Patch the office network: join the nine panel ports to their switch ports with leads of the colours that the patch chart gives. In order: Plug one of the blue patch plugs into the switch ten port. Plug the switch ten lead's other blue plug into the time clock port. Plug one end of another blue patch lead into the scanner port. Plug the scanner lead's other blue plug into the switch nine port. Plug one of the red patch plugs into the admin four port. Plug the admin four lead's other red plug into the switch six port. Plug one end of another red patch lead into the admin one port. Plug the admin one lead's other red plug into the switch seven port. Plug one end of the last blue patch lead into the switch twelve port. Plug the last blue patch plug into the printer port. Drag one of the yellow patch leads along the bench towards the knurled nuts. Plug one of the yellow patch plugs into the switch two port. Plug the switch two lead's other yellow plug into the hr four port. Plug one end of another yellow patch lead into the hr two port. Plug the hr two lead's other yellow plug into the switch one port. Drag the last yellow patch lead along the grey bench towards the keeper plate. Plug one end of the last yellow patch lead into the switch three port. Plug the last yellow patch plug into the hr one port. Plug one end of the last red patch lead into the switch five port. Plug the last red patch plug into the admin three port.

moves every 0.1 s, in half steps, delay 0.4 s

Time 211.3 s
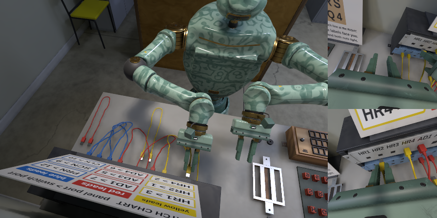C556 R520665297482565426403500523014e472629383 L564659304483564425403500523026e647619350

hold
R499498494
R499498486
R498500484
R497500486
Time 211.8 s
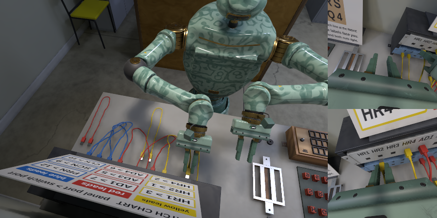C556 R520666296483564425403500522014e472630383 L564659304483564425403500522026e647619350

R495498487
R497496488
R496498491
R497498495
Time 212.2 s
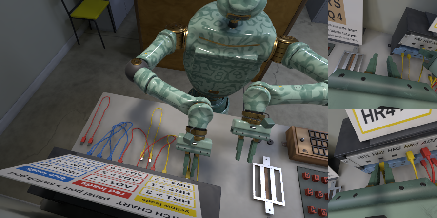C556 R519666293483565426403500523014e474630382 L564659304483564425403500522026e647619350

hold
hold
R496498493
R497498486
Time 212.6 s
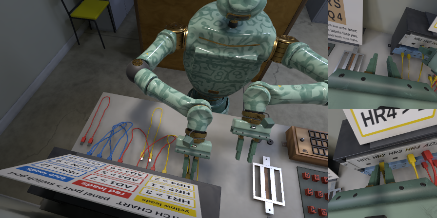C556 R519666291483565426403500522014e474631382 L564659304483564425403500522026e647619350

R494498483
R493498479
hold
hold
R496498493
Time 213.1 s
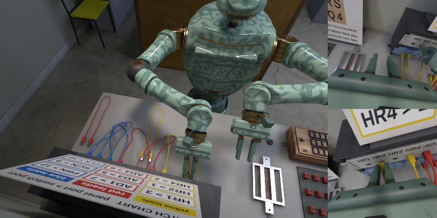C556 R519666291483565426403500522014e475631381 L564658304483564425403500522026e647619350

R498498498
R498498500
R500498502
hold
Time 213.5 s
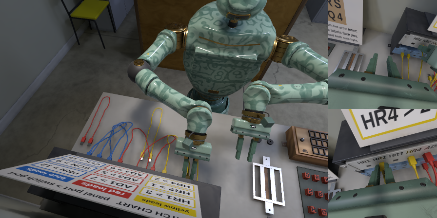C556 R519666290483566427403500522014e476631381 L564658304483564425403500522026e647619350

hold
hold
hold
R498496502
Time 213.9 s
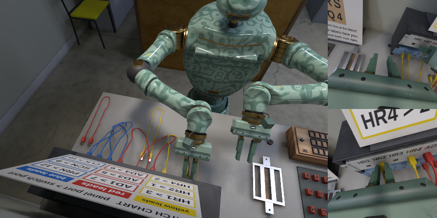C556 R519666290483565426403500522014e475631381 L564659304483564425403500522026e647619350

hold
hold
R498496502498500500513
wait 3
R505492511
R509478529
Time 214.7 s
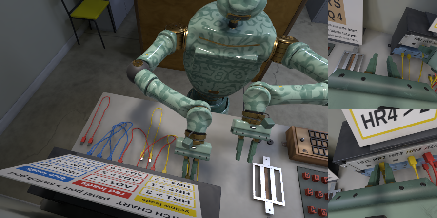C556 R518666290483564425402500522027e475631381 L564659304483564425403500522026e647619350

R509466541e488470511
R509468541
R506476527
R503488512
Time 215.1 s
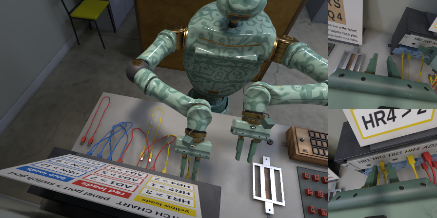C556 R519664292483564425403500522027e474631382 L564659304483564425403500522026e647619350

hold
hold
hold
B500497500
